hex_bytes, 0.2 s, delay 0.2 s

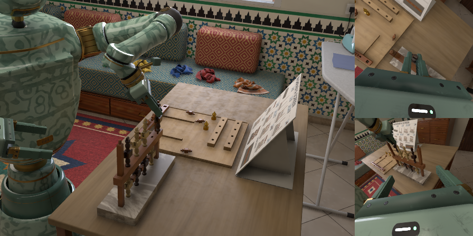R -304 488 776, 86 33 38, 40 0 -91, 110. L -32 512 1027, 57 82 6, 11 0 -99, 13. Base. Camera 752, 3 46 89, 100 -6 0

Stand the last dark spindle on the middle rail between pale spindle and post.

8008008008008008000007F77F97FA7F97FF80EFFF800800800
